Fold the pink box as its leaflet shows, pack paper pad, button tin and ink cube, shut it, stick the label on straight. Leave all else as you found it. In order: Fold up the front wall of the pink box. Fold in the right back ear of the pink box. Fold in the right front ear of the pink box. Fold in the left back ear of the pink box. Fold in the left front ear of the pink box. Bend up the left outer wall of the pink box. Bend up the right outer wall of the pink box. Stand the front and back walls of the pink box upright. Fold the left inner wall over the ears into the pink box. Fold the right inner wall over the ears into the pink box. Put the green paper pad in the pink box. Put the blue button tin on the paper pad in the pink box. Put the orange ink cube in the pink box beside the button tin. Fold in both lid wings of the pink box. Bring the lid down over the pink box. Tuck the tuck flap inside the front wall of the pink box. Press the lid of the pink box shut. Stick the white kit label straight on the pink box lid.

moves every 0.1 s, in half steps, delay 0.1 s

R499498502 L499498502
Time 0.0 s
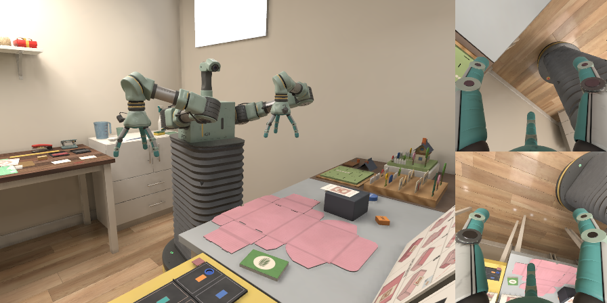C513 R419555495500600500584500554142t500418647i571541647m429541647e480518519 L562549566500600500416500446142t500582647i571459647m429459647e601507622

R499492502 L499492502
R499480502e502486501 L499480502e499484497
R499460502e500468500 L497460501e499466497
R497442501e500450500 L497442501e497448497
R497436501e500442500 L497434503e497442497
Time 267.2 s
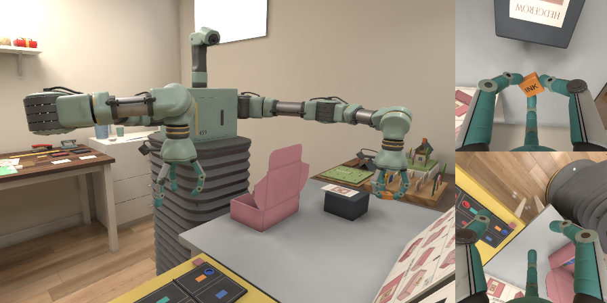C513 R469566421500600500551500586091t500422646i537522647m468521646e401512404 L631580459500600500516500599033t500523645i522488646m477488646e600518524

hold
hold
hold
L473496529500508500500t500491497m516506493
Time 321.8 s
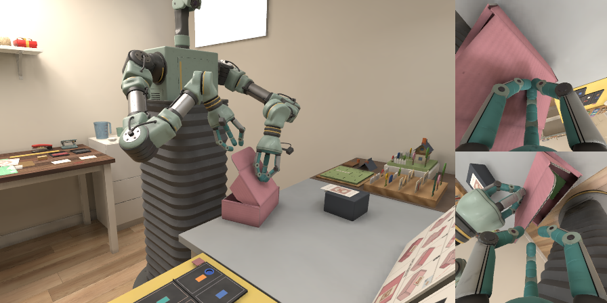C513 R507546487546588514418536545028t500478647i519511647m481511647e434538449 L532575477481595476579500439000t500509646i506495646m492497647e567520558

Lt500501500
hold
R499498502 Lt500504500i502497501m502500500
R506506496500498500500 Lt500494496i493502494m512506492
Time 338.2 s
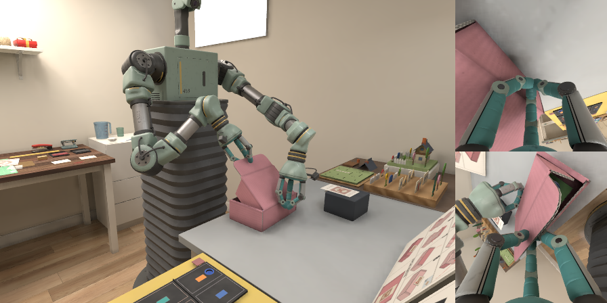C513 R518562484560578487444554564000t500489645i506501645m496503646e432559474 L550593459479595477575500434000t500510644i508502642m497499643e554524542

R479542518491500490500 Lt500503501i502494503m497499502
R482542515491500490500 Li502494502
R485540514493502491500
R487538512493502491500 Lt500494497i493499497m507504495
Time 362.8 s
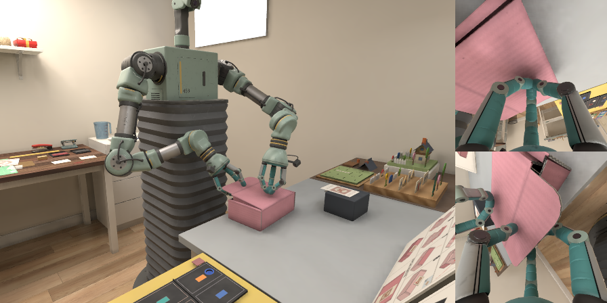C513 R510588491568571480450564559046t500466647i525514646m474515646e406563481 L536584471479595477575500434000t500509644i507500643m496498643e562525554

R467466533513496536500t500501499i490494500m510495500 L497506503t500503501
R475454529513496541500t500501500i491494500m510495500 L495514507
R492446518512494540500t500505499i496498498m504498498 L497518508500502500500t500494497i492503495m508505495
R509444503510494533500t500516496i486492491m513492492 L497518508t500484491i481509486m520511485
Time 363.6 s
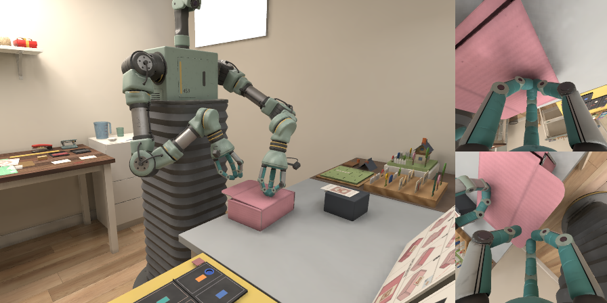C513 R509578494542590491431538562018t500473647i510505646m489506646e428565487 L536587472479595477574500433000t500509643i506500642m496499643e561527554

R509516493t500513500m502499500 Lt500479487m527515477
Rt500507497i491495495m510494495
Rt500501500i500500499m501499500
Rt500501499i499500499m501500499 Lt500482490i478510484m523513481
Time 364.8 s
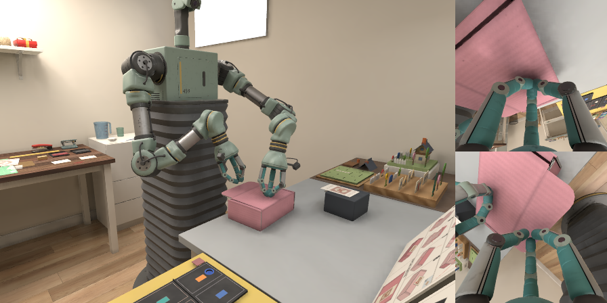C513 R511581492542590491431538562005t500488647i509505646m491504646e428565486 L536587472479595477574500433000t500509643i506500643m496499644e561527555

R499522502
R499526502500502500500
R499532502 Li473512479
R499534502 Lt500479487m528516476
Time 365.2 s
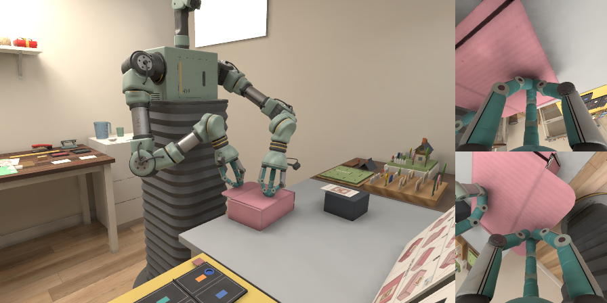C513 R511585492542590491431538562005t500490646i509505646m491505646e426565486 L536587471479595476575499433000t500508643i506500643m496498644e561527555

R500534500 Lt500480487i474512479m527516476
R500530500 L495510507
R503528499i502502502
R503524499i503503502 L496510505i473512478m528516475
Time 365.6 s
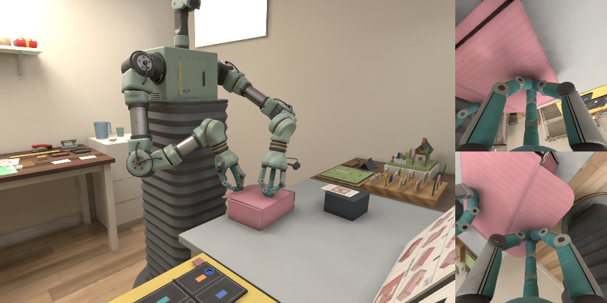C513 R511590492542590491432538562003t500490646i507503645m491505646e424565485 L536587471480595476575499433000t500508643i506500643m496499644e561527555

R505522498i503503502 L496508505t500479487
R505520498i503503502
R506516494t500499501 L496506505
R506512494t500498502
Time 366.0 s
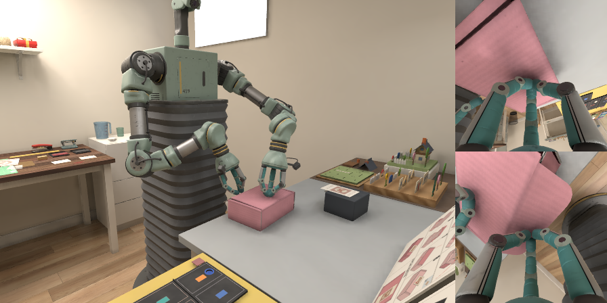C513 R512592492542590491432538562004t500492645i509506647m491505646e423565484 L536587471479595476575500433000t500508644i506500643m496498644e561527554

R509510493t500497502 L496504505
R507508492t500496503
Rt500495503
Rt500493503
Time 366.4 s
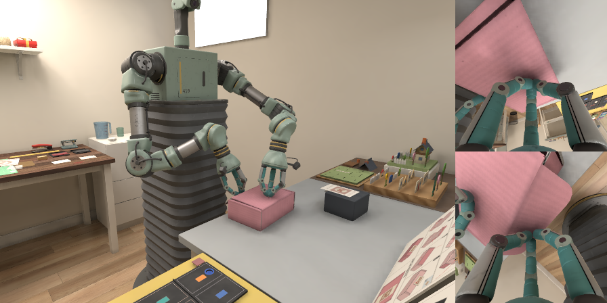C513 R513593491542590491432538562003t500494645i510507647m491505646e424564484 L536587472479595477574500433000t500508644i506500643m496499645e561527554

Rt500492504i501499500
Rt500491504i501498500
Rt500490505
Ri501498500
Rt500489505
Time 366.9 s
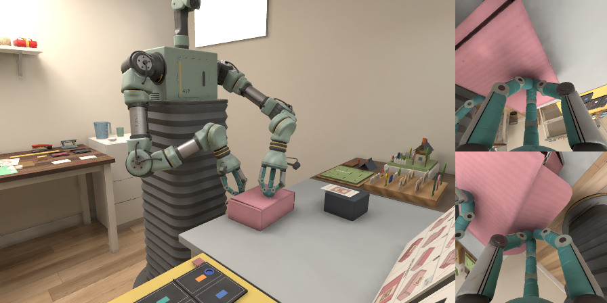C513 R513593491542590491432538562003t500493645i510507647m491505647e424564483 L536587472479595477574500433000t500508644i506500643m496498645e561527554

Rt500488505i500498499
Rt500487506i500498499
hold
R503508497t500486506i499500500 L496506505
R504514495t500485506 L496508505
R506520494e501500503
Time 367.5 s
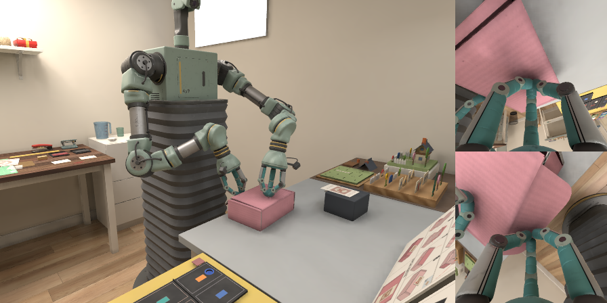C513 R513593491542590491432538562003t500493645i510505646m491505647e424564483 L536587472479595477574500433000t500508644i506500643m496499645e561527554

R507524492t500484507
R510528491 L497506503
R510530489t500482508
R513530488t500481508
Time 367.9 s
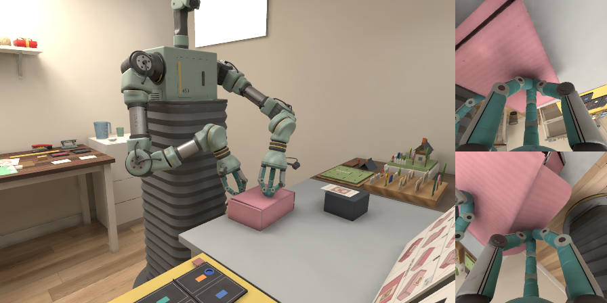C513 R513594491543590491432539562002t500494644i509505647m491505647e424564484 L536587472480595476575500433000t500508644i506500643m496499645e561527554

R513530486t500479508 L499504502
R511518487t500482507
Rt500482507
hold
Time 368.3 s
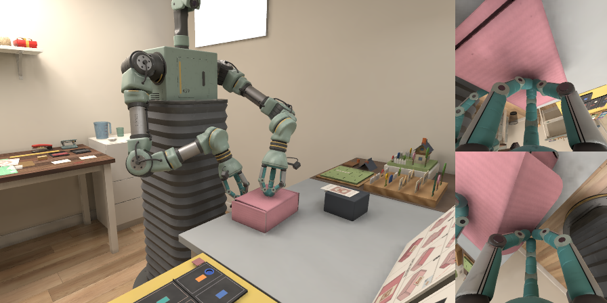C513 R515597490542590491432538562005t500489646i509505647m491505647e424564483 L537587472479595477575500433000t500508644i506500643m496499645e561526554

Rt500485505
Rt500487504 L494506504
Rt500488504
Rt500489504
Rt500490504
Rt500491503
R494498504t500492503
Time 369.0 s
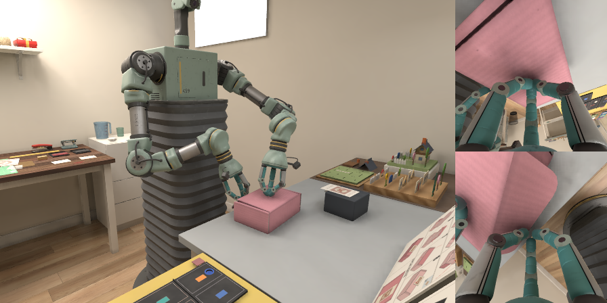C513 R515597489542590491432538562007t500487648i509505647m491505647e424564483 L536586472480595477575500433000t500508644i506500643m496499645e561526554

R482490515t500492503
R470478526t500493503
R464470532t500495502
R464456536501500509500t500498501
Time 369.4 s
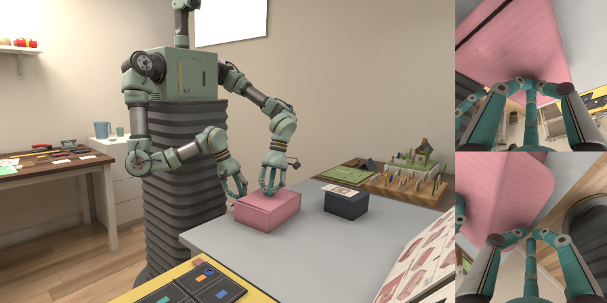C513 R512595491542590491432538562009t500483649i509505647m491505647e423565484 L537587472479595477574500433000t500508644i506500643m496498645e561526554

R469446536504500518500t500501500
R480438527506502525500t500505498 L497500503
R490438516507502530500t500507497e586494521 L499494502
R499440508507500530500t500506497e594472473 L503490499
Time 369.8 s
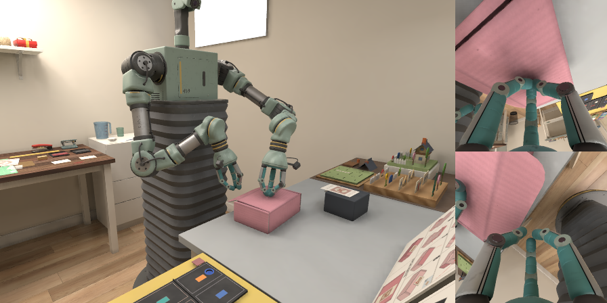C513 R507587497531595494429528564007t500486648i509505647m491505647e429566490 L536587472479595477574500433000t500508644i506500643m496498645e561526554

R508438503507500530500e601438399 L506484496500498500500
R512432496507500530500 L509478493
R511426491505500534500 L510474491
R509420486507502536500e613334332 L512472489t500483490i477511483m524514480
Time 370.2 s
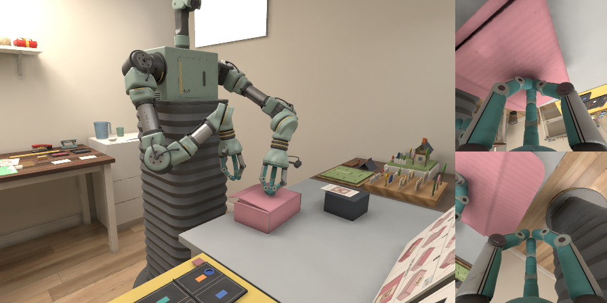C513 R509579497519598497425516564005t500489647i509505647m491505647e440559479 L537585471479595477575500434000t500508644i506500643m496498645e562525554

R505424485507502536500e598338369 L515472488500498500500t500489494i484507490m517510487
R501442490506504525500 L515474488t500495498i492503496m509506494
R499466496 L518474485t500502500i500498500m501501499
L521476482t500502500i500498500m500501499
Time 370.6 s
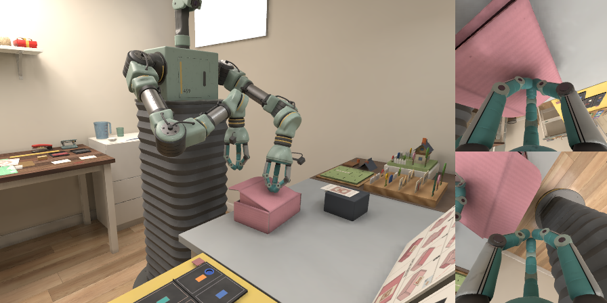C513 R510568495502600500424502565005t500489647i509505647m491505647e456535456 L540581469479595477575500434000t500509645i507499644m496498645e562523553

L528478476i500498500
L534482469t500499499i498500499m503502498
L545486463t500489494i486507491m515509489
L550498458t500480487i476513480m525515478
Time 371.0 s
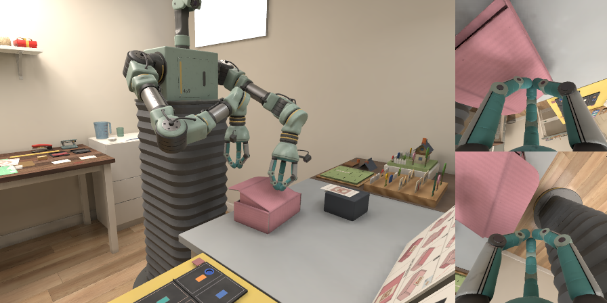C513 R510567495501600500425500566005t500489647i509505647m491505647e458532455 L545578465479595477576500434001t500511645i508498644m495498645e562520550

L551512456t500482489i477512482m524514480
L548530459t500489494i485507490m516509488
L537546466t500496497i493502496m508505494
L524562481t500502501i501498501m499500500
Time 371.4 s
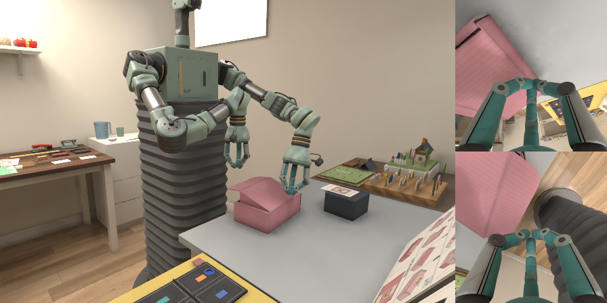C513 R510568495501600501425500566005t500489647i509505647m491505647e458532455 L554582457479595477575501434000t500509644i507500643m496499644e557518541

L508566494t500502501i502498501m499500500
L496558505
L489542513t500499500i499500500m502502499
L488524511t500489494i487507491m514509490
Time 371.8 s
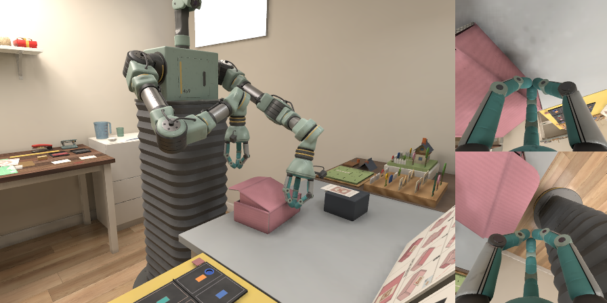C513 R510568495501600501425500566005t500489647i509505647m491505647e457532455 L555591456479595477575501434002t500512645i509498644m494498645e553521538

Lt500481488i476513481m524515479
Li478511482m522513480
Lt500489493i486506490m515509488
Lt500496497i494502496m507504495
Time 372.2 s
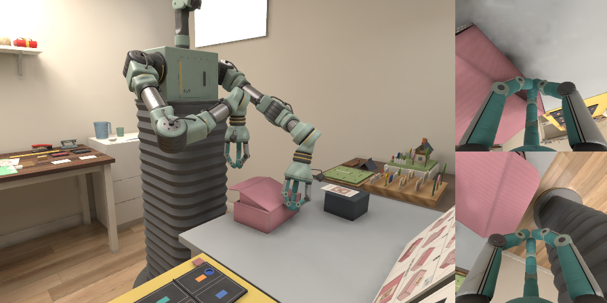C513 R510568495501600501425500566005t500489647i509505647m491505647e457532455 L554593457479595477575500434000t500509644i506500642m496499643e552523539

L497496503t500503501i503497502m499499501
Lt500503501i503497502m498499501
hold
Lt500499499i498500499m502501498
Lt500488494i486507490m515508489
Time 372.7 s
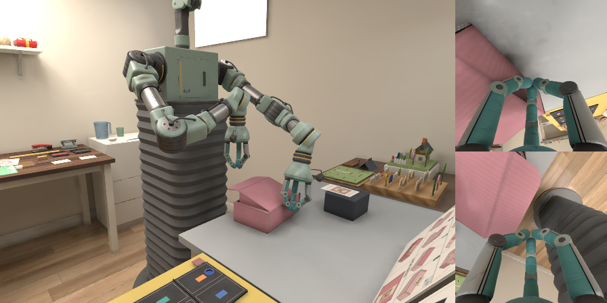C513 R510568495501600501425500566005t500489647i509505647m491505647e457532455 L554593457479595477575500434003t500513645i509498644m494498645e552523539

Lt500479487i475513479m525514478
Lt500481489i477512482m524513480
Lt500489494i485507490m516509488
Lt500495497i493503496m508505495
Lt500502500i501499501m500501500
Lt500504501i503498502m498499501
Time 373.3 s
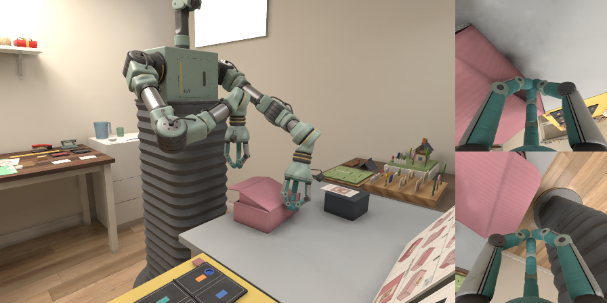C513 R510568495501600501425500566005t500489647i509505647m491505647e457532455 L554593457479595477576500434000t500509643i507500642m496499643e552523539

hold
Lt500501501
Lt500490495i487506492m513507491
Lt500480489i476512482m524513481
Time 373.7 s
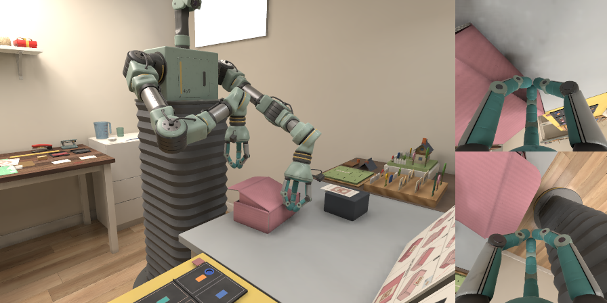C513 R510568495501600501425500566005t500489647i509505647m491505647e457532455 L554593457479595477576500434003t500513644i510498644m494498644e552523539

Lt500478486i474513478m526515477
Lt500486491i482509486m519511485
Lt500493496i489505493m511507492
Lt500499500i497500499m503502499
Lt500503502i503497502m498499502
Lt500503501m498499501
hold
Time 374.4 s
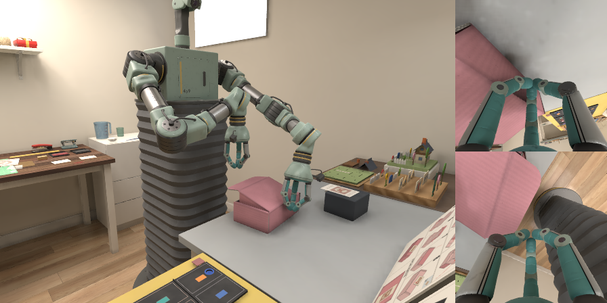C513 R510568495501600501425500566005t500489647i509505647m491505647e457532455 L554593457479595477576500434001t500511644i509499644m495498644e553523539

Lt500495497i493503496m507504495
Lt500484492i481509487m519510486
Lt500477486i473514477m527515476
Lt500483489i478511482m522513481
